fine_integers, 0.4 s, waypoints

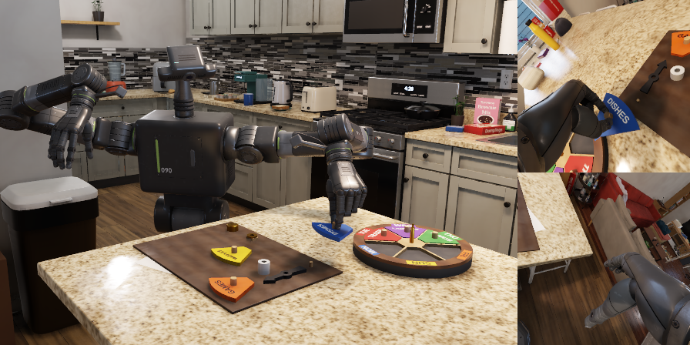R 411 -155 193, 0 0 -100, 100 0 0, 96, tips 15 -12 123, 21 106 124, 4 106 125, -13 107 122, -28 104 102. L 476 519 98, 3 -5 -100, -91 -42 -1, 3, tips 15 -33 124, 16 -57 126, 6 -45 62, -10 -43 56, -22 -42 51. Base. Camera 1620 566 484, -95 -19 -23, -20 98 1
41056,-15455,19322,-22217,-22208,75,9600,1493,-1202,12307,2112,10564,12424,394,10632,12533,-1255,10668,12163,-2815,10436,10223,47625,51857,9755,26194,-16808,900,268,1491,-3344,12392,1588,-5684,12582,633,-4542,6245,-1048,-4313,5552,-2201,-4159,5071,0,0,0

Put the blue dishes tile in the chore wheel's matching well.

41042,-15485,19330,-22223,-22210,78,9600,1492,-1200,12307,2113,10562,12425,393,10631,12533,-1256,10666,12164,-2815,10434,10224,43743,62006,8155,25427,-17864,1178,37,1580,-4437,12075,1787,-4556,12119,629,-4545,6237,-1073,-4347,5535,-2154,-4156,5063,2,1,1
